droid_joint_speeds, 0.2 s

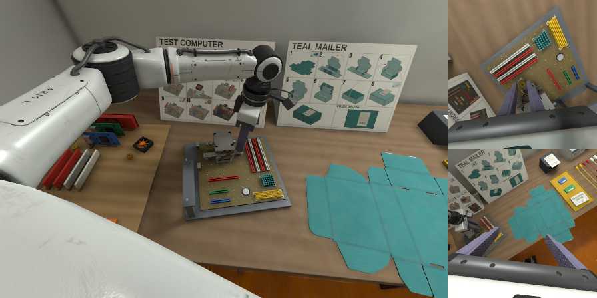R joints 120 56 -69 125 -72 107 -85, 369 -219 389, 42 3 -91, -34 -92 -19, 128. L joints 85 21 -93 72 86 -91 -34, 532 140 74, -6 11 -99, -100 -8 5, 25. Torso joints 384. Base. Camera 140 31 528, 59 26 -77, 40 -92 0

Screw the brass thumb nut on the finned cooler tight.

[0.00, 0.00, 0.00, 0.01, 0.00, -0.01, 0.00, 0.00, 0.02, -0.01, -0.04, -0.03, 0.05, 0.03, 2.04, 0.81, 0.003, 0.000, 0.000, 0.00]
